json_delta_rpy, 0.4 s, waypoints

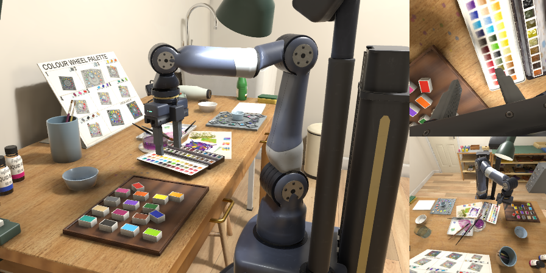R 334 184 83, -1 -1 -100, -31 -95 2, 55. Base. Camera -57 970 402, 33 -89 -32, -94 -35 -1

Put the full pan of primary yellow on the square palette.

{"arm": {"position": {"x": -46.0, "y": 142.3, "z": -25.3}, "rotation": {"roll": 0.5, "pitch": -0.2, "yaw": 16.8}}, "base": {"forward": 0.0, "left": 0.1, "turn_left": 0.0}}
